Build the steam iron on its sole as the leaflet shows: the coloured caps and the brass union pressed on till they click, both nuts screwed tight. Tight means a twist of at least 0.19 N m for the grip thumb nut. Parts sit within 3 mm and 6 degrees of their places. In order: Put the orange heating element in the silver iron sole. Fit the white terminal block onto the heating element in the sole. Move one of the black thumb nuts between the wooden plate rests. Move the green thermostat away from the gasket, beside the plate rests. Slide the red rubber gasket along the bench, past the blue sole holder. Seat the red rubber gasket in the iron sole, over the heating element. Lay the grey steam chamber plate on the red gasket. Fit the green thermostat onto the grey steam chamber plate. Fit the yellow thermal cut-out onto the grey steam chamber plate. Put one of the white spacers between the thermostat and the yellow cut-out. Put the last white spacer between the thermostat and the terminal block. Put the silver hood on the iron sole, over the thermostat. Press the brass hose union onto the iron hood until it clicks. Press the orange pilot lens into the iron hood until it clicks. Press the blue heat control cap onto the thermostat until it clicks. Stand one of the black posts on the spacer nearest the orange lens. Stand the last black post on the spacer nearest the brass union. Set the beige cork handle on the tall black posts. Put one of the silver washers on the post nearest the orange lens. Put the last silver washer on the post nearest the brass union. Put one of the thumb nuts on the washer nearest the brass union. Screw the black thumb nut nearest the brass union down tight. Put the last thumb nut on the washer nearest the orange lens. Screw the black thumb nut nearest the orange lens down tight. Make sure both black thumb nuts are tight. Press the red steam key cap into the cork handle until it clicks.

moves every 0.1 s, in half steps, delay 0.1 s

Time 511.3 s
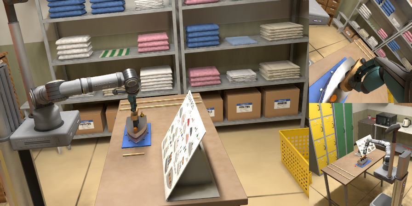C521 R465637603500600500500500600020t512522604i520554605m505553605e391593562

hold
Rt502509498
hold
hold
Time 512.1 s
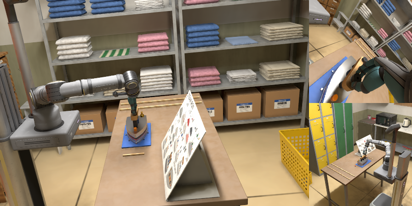C521 R465639603500600500500500600020t513521604i520554605m505553605e391594562

hold
R500500500500546500500t500513497i500494499m500495499
R500500500500590500500t500514496m500494498
R499498502500628500500t501515496i499494498e399420480
R499498502501642498500m500493497
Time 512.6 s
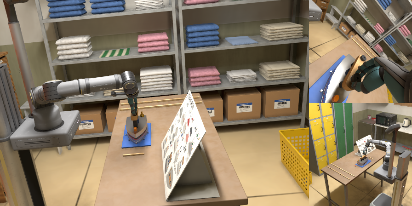C521 R465639603500600499511501599019t513522604i520554605m505553606e387591560

R499500502501648498500
R497500503501646498500
R497502503501638498500
R497504503501628498500
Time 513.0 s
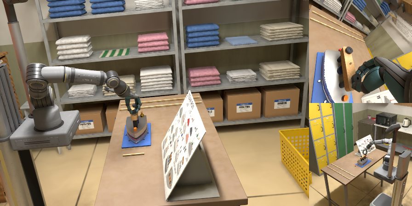C521 R465639603499600499583502556019t511522604i520553605m506553605e373571566

R497502500500620497500
R497498500500614497500t506515496
R499494502500610497500t505513497i499494499
R499494502500616497500
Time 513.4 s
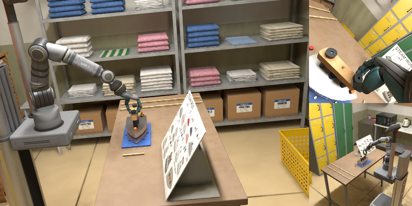C521 R465640603498600500600502491019t509523604i520554605m506554605e372553596

R502496501498628496500e544512532
R503496503495640496500
R503496503494648498500
R503498503496650499500t502512497i499492498m499490497
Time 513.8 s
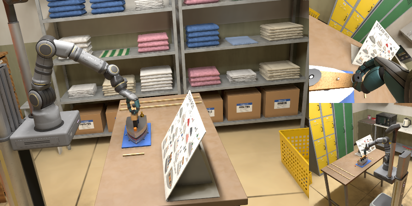C521 R464640602499600502573502431019t511523604i520555605m506555606e377553605

R500498503497650500500
R500498503497650500500
R500498503497650503500e602586510
R502498504497650503500
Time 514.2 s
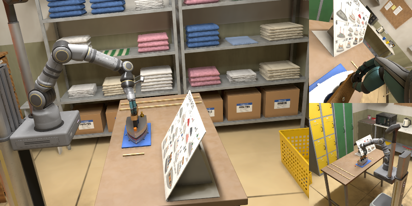C521 R465639602501600501509501400019t510522604i520554605m505554606e393562606

R500498503497648503500
R500498503499620502500
R500498503499576502500
hold
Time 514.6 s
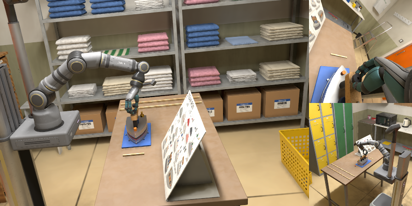C521 R465639602501600500428500431019t510522604i520554605m505554606e407575607

hold
hold
hold
Rt501509498i499495499m500494498
